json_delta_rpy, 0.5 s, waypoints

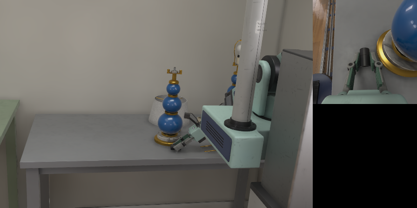R 572 174 740, 10 76 -64, 99 -13 0, 26. Base. Camera -983 609 1412, 94 -20 -29, -18 -98 7

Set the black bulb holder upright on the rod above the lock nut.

{"arm": {"position": {"x": -7.9, "y": 18.8, "z": 174.5}, "rotation": {"roll": -9.4, "pitch": -17.7, "yaw": 13.8}, "grip": 0.00}, "base": {"forward": 0.0, "left": 0.2, "turn_left": 0.0}}
